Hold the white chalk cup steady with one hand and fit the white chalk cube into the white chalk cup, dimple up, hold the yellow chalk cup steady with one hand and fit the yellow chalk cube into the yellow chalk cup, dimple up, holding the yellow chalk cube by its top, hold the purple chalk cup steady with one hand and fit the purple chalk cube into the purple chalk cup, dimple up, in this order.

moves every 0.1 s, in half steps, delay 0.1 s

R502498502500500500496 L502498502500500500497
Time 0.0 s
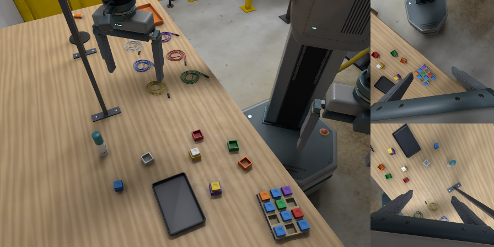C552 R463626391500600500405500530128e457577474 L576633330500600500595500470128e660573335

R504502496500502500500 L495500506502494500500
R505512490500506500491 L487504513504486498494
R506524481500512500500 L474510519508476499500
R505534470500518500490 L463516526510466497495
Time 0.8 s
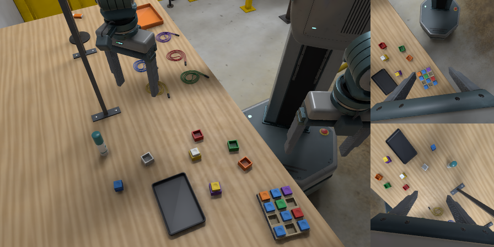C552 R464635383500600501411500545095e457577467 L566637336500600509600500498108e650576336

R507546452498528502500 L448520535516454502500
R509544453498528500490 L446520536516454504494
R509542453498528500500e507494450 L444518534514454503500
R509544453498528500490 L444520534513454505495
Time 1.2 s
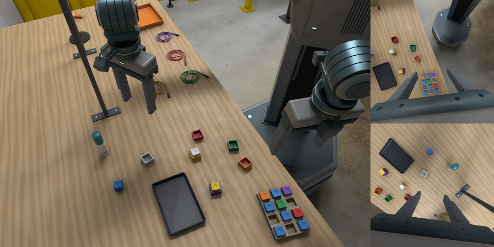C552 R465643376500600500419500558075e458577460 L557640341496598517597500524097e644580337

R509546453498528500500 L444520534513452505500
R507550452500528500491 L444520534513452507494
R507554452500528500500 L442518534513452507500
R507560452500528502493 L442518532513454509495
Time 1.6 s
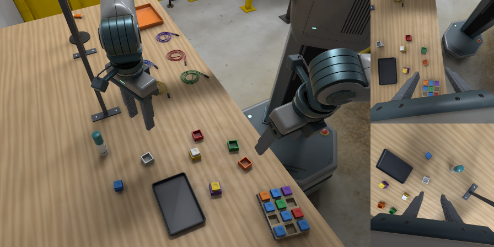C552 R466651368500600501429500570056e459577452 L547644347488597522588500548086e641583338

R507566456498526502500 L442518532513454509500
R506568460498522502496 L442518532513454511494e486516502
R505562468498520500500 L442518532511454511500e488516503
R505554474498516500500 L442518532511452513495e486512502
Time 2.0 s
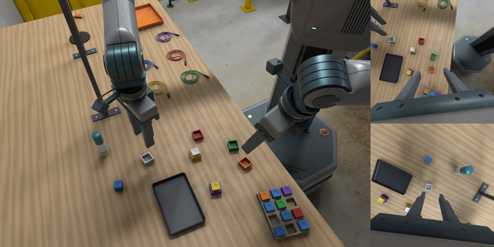C552 R466662361500600500439500579045e460580445 L538647351477594524572500569075e638585338

R506540481498512500500 L442518530511452513500e490518501
R505528487498508500497 L440518530509454513494
R505514490 L441518528509454513500
R503510494500504500500 L442518530506454515495
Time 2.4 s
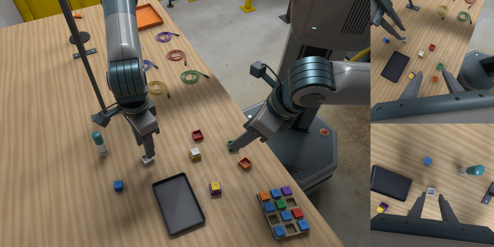C552 R467668358500600500443500582042e461582442 L528650356466591521552500585064e637587339

R502506496 L441518528506452515500
L443518528506452515494
L443518524504452517500
L443516524502454516495
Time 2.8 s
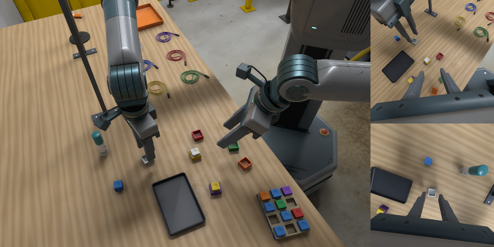C552 R467669358500600500444500583042e461583441 L518654360454588514528500596053e634587340

L443516526502454516500
L443516526502454516496
L449516525502456516500
L453512521501462514500e455492525
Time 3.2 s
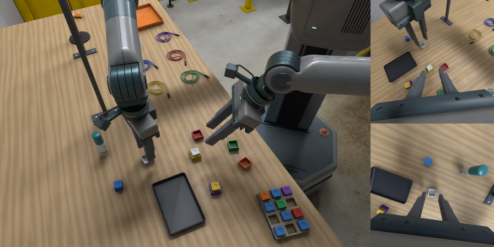C552 R467669358500600500444500583042e461583441 L509657363445584502503500600044e628586343

L464510516501468512500e461496522
L470508513499474510500e461498522
L479506510499480508500
L489502507500488504497
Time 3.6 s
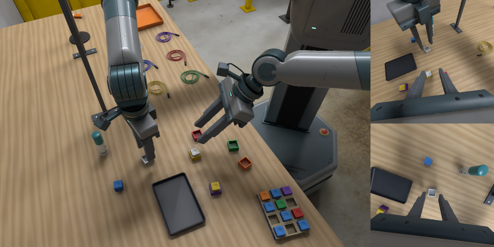C552 R467669358500600500444500583042e461583441 L503659365441580492487500599044e622584346

hold
hold
hold
hold
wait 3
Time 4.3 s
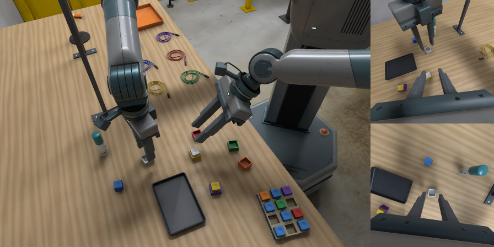C552 R467669358500600500444500583042e461583441 L502659366441580491485500599041e621584347

R504496502 L504496502
R506494503
hold
L504496502
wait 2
R502514500
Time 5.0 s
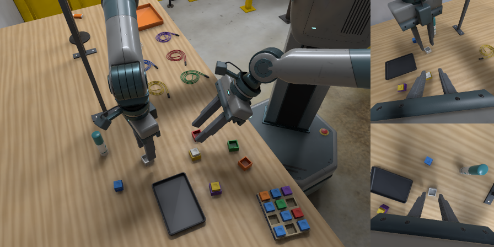C552 R467668358500600500444500583042e461583441 L503659366441580491485500599041e622584347

R502530500500502502500
R502542500
R502544500e501518488
R502538500e503510488
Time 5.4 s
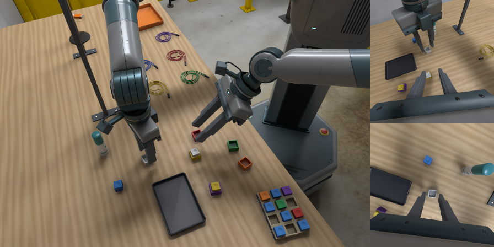C552 R467674357500600500445500583042e461585440 L503658366441580491485500599041e622584347

R500526500e503508488
R502514500
hold
hold
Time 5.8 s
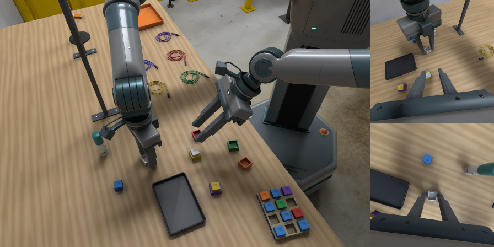C552 R467678357500600500445500583042e462586439 L503658366441580491485500599041e622584347

hold
R502498502498500500460
R502498502498500500460
R502498502500500500472
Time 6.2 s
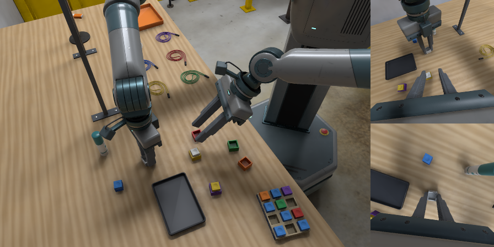C552 R467678357500600500445500583028e461586440 L503658366441580491485500599041e622584347

hold
hold
hold
R508480501500506500500
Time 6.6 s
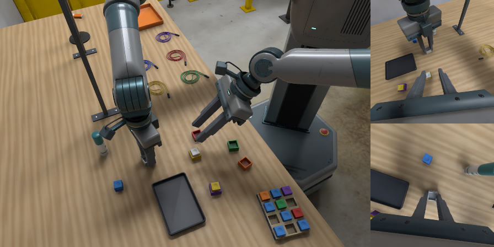C552 R467678357500600500445500583028e461586439 L503658366441580491485500599041e622584347

R516464502500516500500
R526462501500528500500
R536474502500538500500
R540488500500546500500
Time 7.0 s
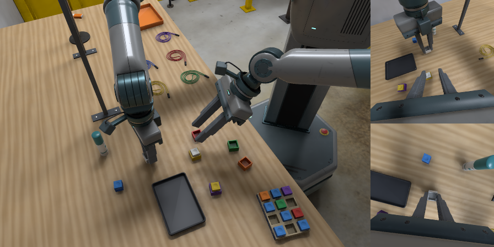C552 R470673357500600500455500590028e462584440 L503658366441580491485500599041e622584347

R542498500500548500500
R538508500500544500500
R534520502500538500500
R524526503
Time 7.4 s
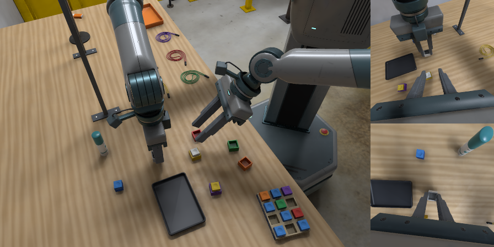C552 R476675357500600500479500598028e462583438 L503658366441580491485500599041e622584347

R514524501
R508516501
R504506500498502500500
hold
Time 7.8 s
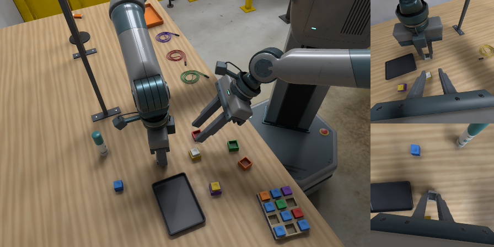C552 R477678357500600500484500599028e462585437 L503658366441580491485500599041e622584347

hold
R502500502
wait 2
R502500502500500500514 L510500497
R502496502 L521502494
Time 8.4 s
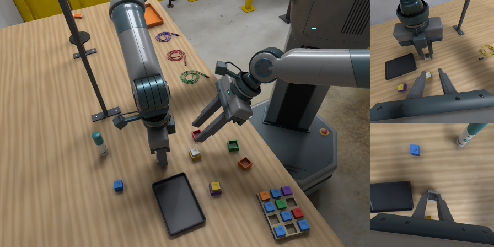C552 R477678357500600499484500599028e462585438 L503659366441580491485500599041e622584347

R502480502e502490496 L531506489
R506460501e504478496 L536506488
R518444502501496494500 L536506488
R536442504503492486496 L531504491
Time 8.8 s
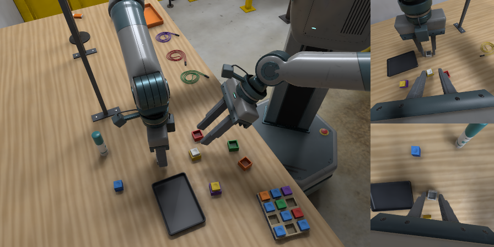C552 R478674357500600500484500599042e462582438 L508660364441580491485500599041e626585344

R554452506505486476500 L523504492
R570466507507482471500 L517502496
R580478509508478467500 L512502497
R582482509510478467496 L510500497
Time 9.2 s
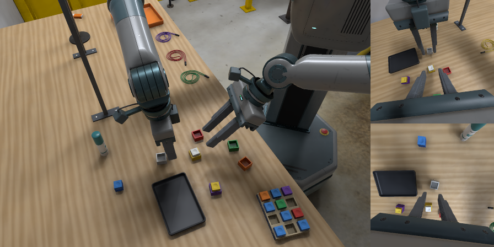C552 R487668358514599504476500597038e463582438 L510661363441580491485500599041e629585343

R576484508509480469500
R566484507509484473500 L506498501
R550488507506488479500
R536490506506490485500
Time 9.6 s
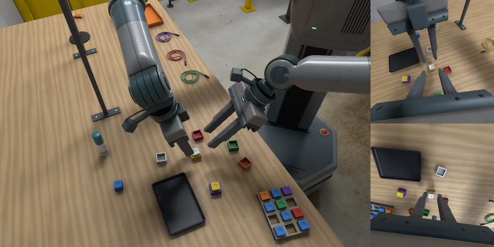C552 R498666359528595510466500594034e463584435 L511661362441580491485500599041e629585342

R522494504
hold
hold
hold
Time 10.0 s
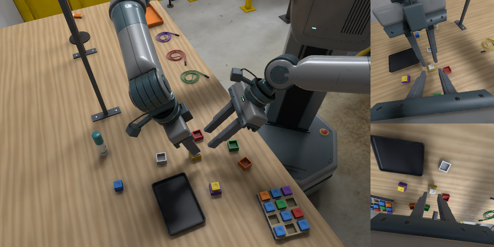C552 R500665360532594513464500593034e464585433 L511661362441580491485500599041e629585342

hold
R506520503
R508540501e503516488
R508550501e503518486
R504542500
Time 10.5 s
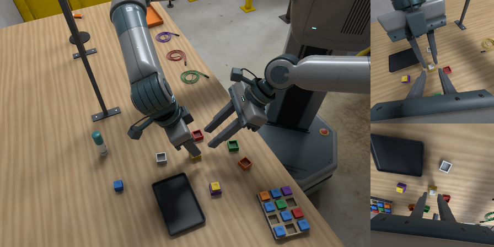C552 R501670360532594513464500593034e464586433 L511661362441580491485500599041e629585342

R502526502
R502512502498502500500
hold
hold
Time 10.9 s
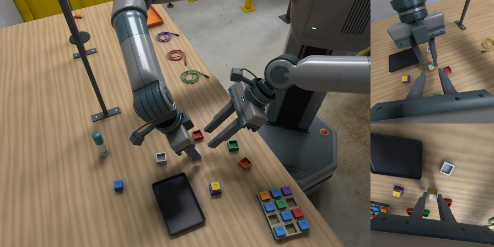C552 R501674360532594512464500593034e464587432 L511661362441580491485500599041e629585342

hold
R502498500500500500466
hold
hold
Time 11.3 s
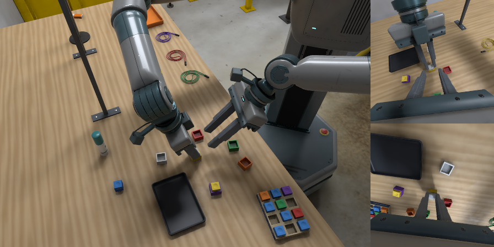C552 R501674360532594512464500593021e464588433 L511661362441580491485500599041e629585342

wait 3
R504480502 L492500499
R500460502 L480504498
R484440500500504500500 L464510496
R460432498500508500500 L452512495
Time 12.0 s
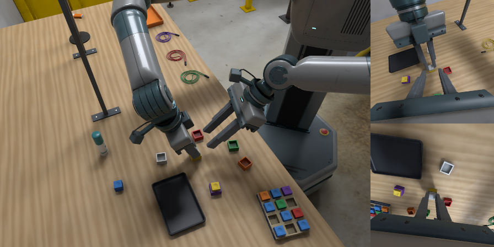C552 R501670360532594512464500593021e464586433 L509661362441580491485500599041e627586343

R426444494500516500500 L445514492
R398462491500522500500e497494512 L441516492e449524527
R381474487500526500500e497500506 L439516491e446526530
R379482487500526500500e500502498 L439516491498500502500e444528532
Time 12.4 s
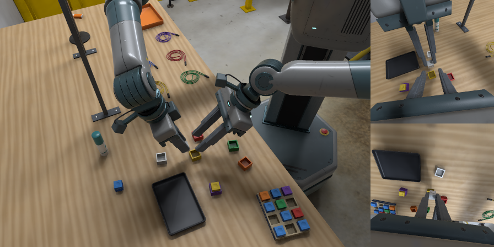C552 R489662358534594509473500596021e463584437 L500664361441580491485500599041e619590347

R394490491500522502500 L441514492e448530533
R416500493500518502500 L445514492e454532531
R448508498 L454512493500502502500e459530528
R474510499 L464508494
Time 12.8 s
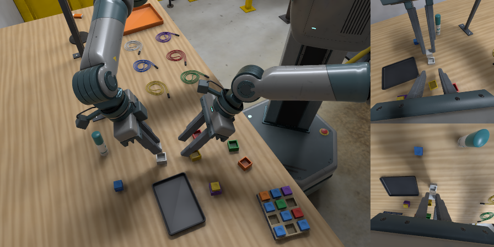C552 R472661356535594505484500599021e463585436 L490667359441580491485500599041e612594352

R492508499 L478504498
hold
hold
R504498502
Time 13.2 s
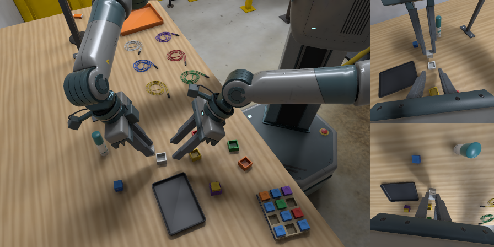C552 R470663356534594505486500599021e463586436 L486668358440580492486500599041e610595354

hold
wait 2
R508500503 L494512501
R514504503 L484524500
R520506504 L476534499
